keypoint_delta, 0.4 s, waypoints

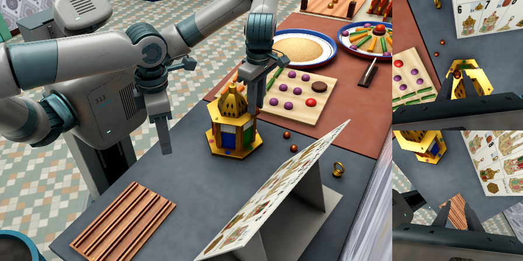R -121 554 576, 0 100 0, 23 0 -97, 42. L 131 642 801, -1 100 0, -68 0 -74, 28. Base. Camera 794, -5 67 74, 100 8 0

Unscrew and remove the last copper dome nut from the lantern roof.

R500500500500500500500500500 L501500500513500504486500495 B500500500
